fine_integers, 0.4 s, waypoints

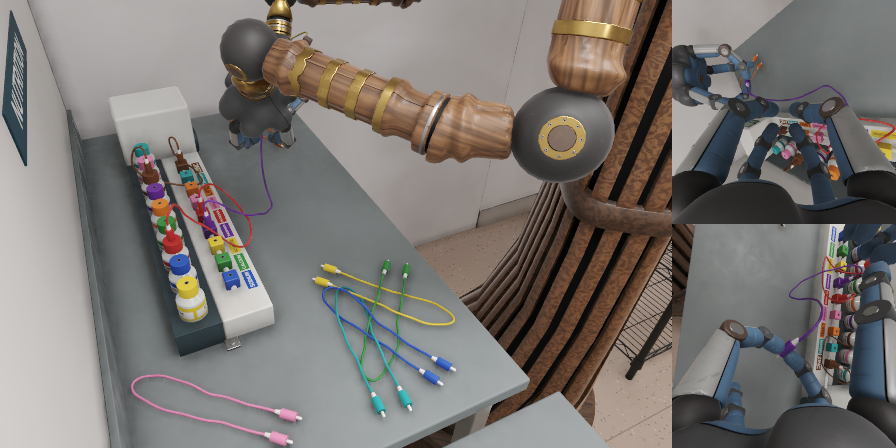R 607 10 1023, -10 60 -79, 99 15 -1, 6, tips 0 -12 161, 130 0 171, -1 13 161, -130 0 170. L 566 169 1087, 22 -60 -77, -85 27 -46, 29, tips 0 24 179, 24 0 179, 0 -24 179, -24 0 179. Base. Camera 220 988 1562, 19 -75 -63, -97 -24 1
60667,952,102260,-16853,-19545,-5672,623,0,-1246,16088,12977,-17,17058,-54,1337,16098,-13012,-33,17034,56592,16929,108695,15166,-23833,10070,2878,0,2425,17923,2411,-2,17872,-4,-2413,17892,-2407,-17,17864,0,0,0

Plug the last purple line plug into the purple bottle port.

62280,3738,104476,-14612,-18666,-6707,0,0,449,14630,13013,39,17016,-24,-1239,13667,-12989,-24,17049,59785,10968,106791,15097,-23797,10025,2852,0,2410,17916,2375,-8,17856,37,-2469,17948,-2374,-17,17849,22,8,-3
